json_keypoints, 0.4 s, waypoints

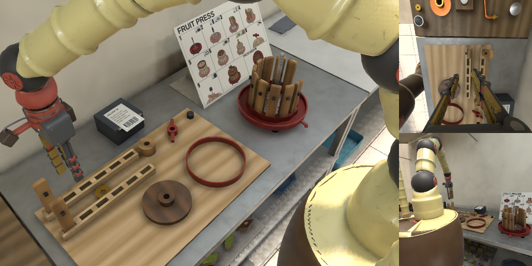R 555 426 242, -1 -2 -100, 98 19 -2, 36. Base. Camera -13 509 884, 54 -43 -72, -61 -79 1
{"arm": {"points": [556.1, 428.7, 361.9, 527.1, 421.1, 242.4, 582.2, 431.8, 241.5]}, "base": [0.0, 0.0, 0.000]}

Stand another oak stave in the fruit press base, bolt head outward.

{"arm": {"points": [558.5, 482.2, 330.8, 530.2, 477.6, 211.0, 585.7, 486.1, 210.7]}, "base": [0.0, 0.1, 0.000]}
